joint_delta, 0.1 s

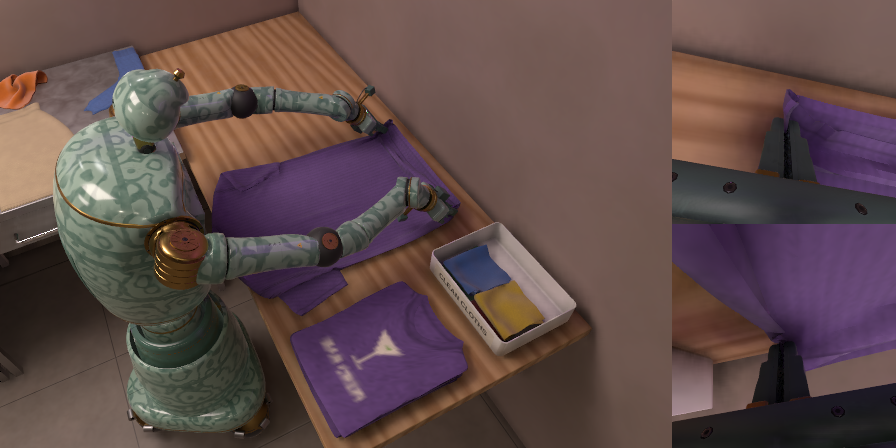R joints 82 11 -63 37 50 -52 -133, 821 -195 837, 72 -1 -69, 1 100 -1, 3. L joints 88 14 -86 37 66 -44 49, 821 205 835, 72 -1 -69, -1 -100 0, 4. Torso joints 233. Base. Camera 125 -979 1984, 26 59 -77, 90 -43 -3

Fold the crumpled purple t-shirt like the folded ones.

R503485499463502525477498 L495485504468506515476497 B500500500
